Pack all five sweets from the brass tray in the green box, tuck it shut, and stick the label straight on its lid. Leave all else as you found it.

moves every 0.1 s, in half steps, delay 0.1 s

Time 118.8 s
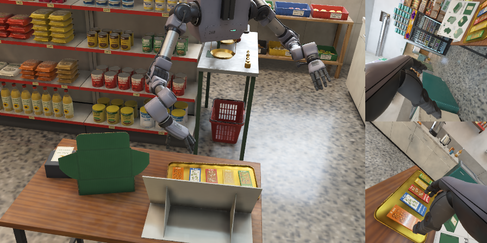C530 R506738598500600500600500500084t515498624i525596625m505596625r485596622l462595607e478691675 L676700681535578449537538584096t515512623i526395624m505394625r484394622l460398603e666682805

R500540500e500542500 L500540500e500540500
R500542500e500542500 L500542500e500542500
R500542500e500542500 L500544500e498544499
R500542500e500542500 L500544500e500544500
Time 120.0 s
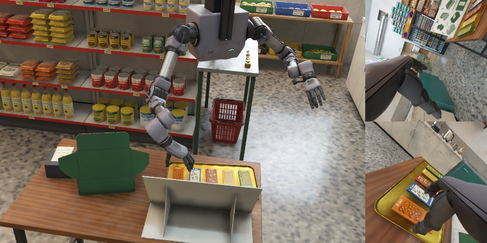C530 R506762598500600500600500500084t515498624i525596625m505596625r485596622l462595607e477717675 L676724681535578449537538584096t515512623i526395624m505394625r484394622l460398603e668707805

L500504500
hold
hold
hold
R498514499
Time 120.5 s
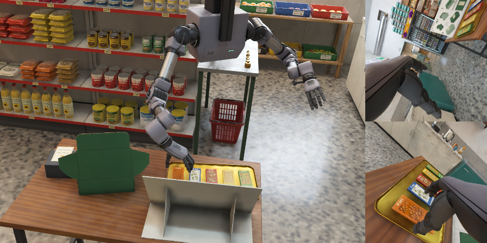C530 R506762598500600500600500500084t515498624i525596625m505596625r485596622l462595607e477719675 L676725680535578449537538584096t515512623i526395624m505394625r484394622l460398603e668708805

R498526499500502500500
R498532499
R497530501500502500500
R498518499500502500500
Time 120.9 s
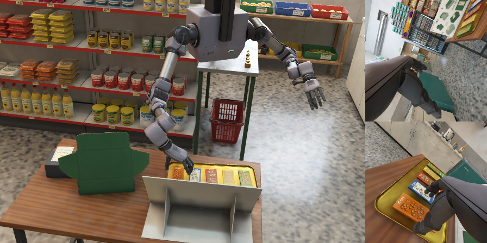C530 R506767598500600500600500499084t515498624i525596625m505596625r485596622l462595607e478719675 L676725681535578449537538584096t515512623i526395624m505394625r484394622l460398603e668708805

hold
hold
hold
R500504500t500505500i500496500m500496500r500497500l501497501
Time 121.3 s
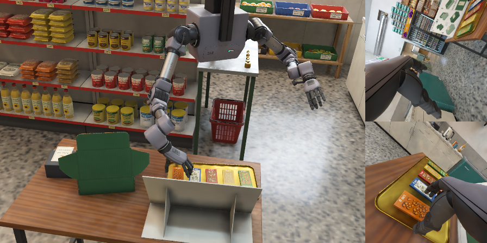C530 R505769598500600500600500498084t515498624i525596625m505596625r485596622l462595607e479719675 L676725680535578449537538584096t515512623i526395624m505394625r484394622l460398603e668708805

R500508500500498500500t500506500i499494500m500495500r501493500l501494502
R500510500500496500500t500506500i499494500m500495500r500495500l502493502
R498512499500496500500t500506500i499494500m500495500r500495500
R498512499500496500500m500495500r500496500
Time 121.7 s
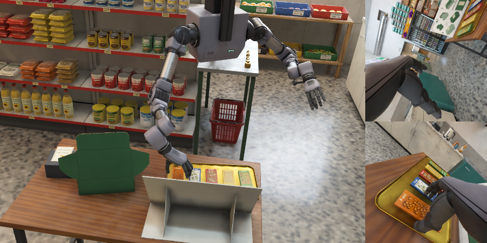C530 R505771598500600500600500500072t515504624i524590625m505591625r485591622l463588609e480719675 L676725681535578449537538584096t515512623i526395624m505394625r484394622l460398603e668708805

R498512499500496500500t500505500i500497500m500499500
R498512499500496500500t500513500i499493500m500497500
R499512497t500499500i500499500m500499500
R499512497500498500500t500496500
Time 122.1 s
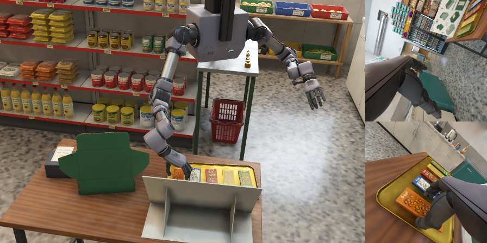C530 R505773597500600500600500502056t515514624i524583625m505587625r486587622l464587609e481719673 L676725681535578449537538584096t515512623i526395624m505394625r484394622l460398603e668708805

R500512500i500503500
R500510500
R500512500
R500512500
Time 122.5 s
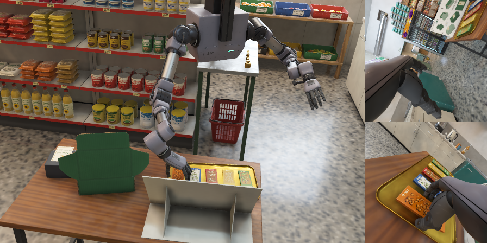C530 R505775597500600500600500503062t515509624i524586625m505587625r486587622l464587609e482719673 L676725681535578449537538584096t515512623i526395624m505394625r484394622l460398603e668708805

R500498500
R497494501t499497500
Rt499497500
hold
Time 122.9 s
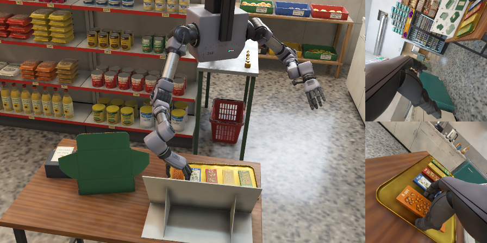C530 R505775597500600500600500503062t515509624i524586625m505587625r486587622l464587609e483719672 L676725681535578449537538584096t515512623i526395624m505394625r484394622l460398603e668708805

Rt500497500
hold
Rt500499500i500499500m500499500r500499500l500498500
R499502502500502500500t500501500r500497500l501497500
R499502502500506500500t500508500i500496500m500498500
R499504502t501515499i499492500m500496500
R500504500t500499500i500499500m500498500
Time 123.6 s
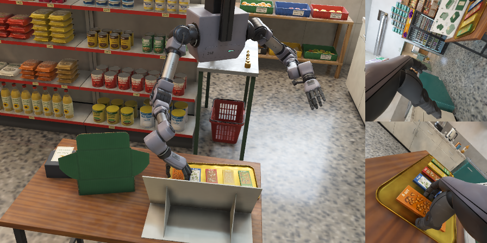C530 R505776597500600500600500501059t515511624i524584625m505586625r486585622l464584609e482719673 L676725680535578449537538584096t515512623i526395624m505394625r484394622l460398603e668708805

R501504498t500493500i500502500
R501506498t500491500
R500508500t500497500
R500500500
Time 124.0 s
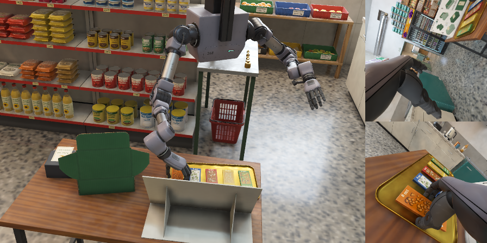C530 R505776597500600500600500500057t516511624i524583625m505583625r486584622l464584609e482719673 L676725680535578449538538584096t515512623i526395624m505394625r484394622l460398603e668708805

Rt499498500
Rt499498500m500501500
hold
Rt499498500
hold
Rt499501500i500498500m500499500r500498500l501498500
R499502502500498500500t500505500i499495500m500495500r500495500l501494500
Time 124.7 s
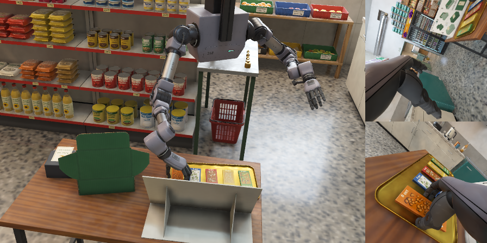C530 R505776597500600500600500500058t515510624i524583625m505584625r486584622l464584609e482719673 L676725681535578449537538584096t515512623i526395624m505394625r484394622l460398603e668708805

R497502501500496500500t500509500i499492500m500492500r501492500
R499504502500496500500t500510500i500495500m500490500r500495500l501495500
Rt500499500i500499500m500499500r500495500l501495500
Rt500506500i500498500r500499500
